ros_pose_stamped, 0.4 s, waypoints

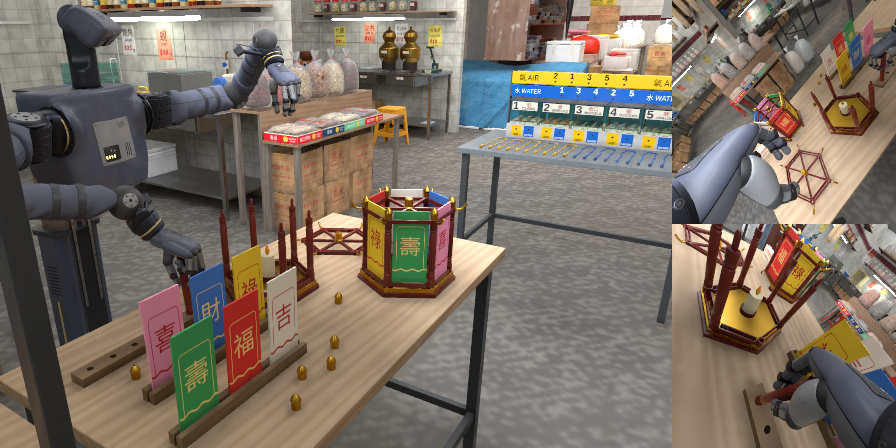R 473 -209 106, 0 0 -100, 87 50 0, 11, tips 15 28 124, 24 54 125, 6 55 125, -10 40 65, -21 39 58. L 448 338 412, 0 0 -100, -87 50 0, 40, tips 15 -19 125, 24 -75 126, 6 -74 125, -10 -40 66, -22 -39 59. Base. Camera 1222 -1136 652, -36 87 -34, 93 38 -1
right_pose: {position: {x: 0.4725, y: -0.2093, z: 0.1063}, orientation: {x: 0.500, y: 0.866, z: 0.000, w: 0.001}}
right_gripper: {position: 0.0112}
right_thumb: {thumb_x: 0.0151, thumb_y: 0.0281, thumb_z: 0.1242}
right_index: {index_x: 0.0237, index_y: 0.0539, index_z: 0.1249}
right_middle: {middle_x: 0.0060, middle_y: 0.0548, middle_z: 0.1254}
right_ring: {ring_x: -0.0100, ring_y: 0.0402, ring_z: 0.0649}
right_little: {little_x: -0.0213, little_y: 0.0391, little_z: 0.0583}
left_pose: {position: {x: 0.4480, y: 0.3376, z: 0.4125}, orientation: {x: 0.501, y: -0.865, z: 0.000, w: 0.002}}
left_gripper: {position: 0.0399}
left_thumb: {thumb_x: 0.0146, thumb_y: -0.0194, thumb_z: 0.1247}
left_index: {index_x: 0.0239, index_y: -0.0745, index_z: 0.1256}
left_middle: {middle_x: 0.0061, middle_y: -0.0741, middle_z: 0.1253}
left_ring: {ring_x: -0.0099, ring_y: -0.0400, ring_z: 0.0663}
left_little: {little_x: -0.0215, little_y: -0.0390, little_z: 0.0594}
base: {forward: 0.0000, left: 0.0000, turn_left: 0.000}

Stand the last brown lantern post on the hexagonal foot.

right_pose: {position: {x: 0.4782, y: -0.1994, z: 0.1566}, orientation: {x: 0.500, y: 0.866, z: 0.001, w: 0.002}}
right_gripper: {position: 0.0000}
right_thumb: {thumb_x: 0.0156, thumb_y: 0.0335, thumb_z: 0.1232}
right_index: {index_x: 0.0226, index_y: 0.0515, index_z: 0.1244}
right_middle: {middle_x: 0.0057, middle_y: 0.0505, middle_z: 0.1236}
right_ring: {ring_x: -0.0099, ring_y: 0.0401, ring_z: 0.0608}
right_little: {little_x: -0.0210, little_y: 0.0401, little_z: 0.0547}
left_pose: {position: {x: 0.4479, y: 0.3376, z: 0.4125}, orientation: {x: 0.501, y: -0.865, z: 0.000, w: 0.002}}
left_thumb: {thumb_x: 0.0147, thumb_y: -0.0193, thumb_z: 0.1247}
left_index: {index_x: 0.0241, index_y: -0.0743, index_z: 0.1259}
left_middle: {middle_x: 0.0061, middle_y: -0.0743, middle_z: 0.1253}
left_ring: {ring_x: -0.0103, ring_y: -0.0402, ring_z: 0.0658}
left_little: {little_x: -0.0213, little_y: -0.0390, little_z: 0.0593}
base: {forward: -0.0001, left: 0.0000, turn_left: -0.001}
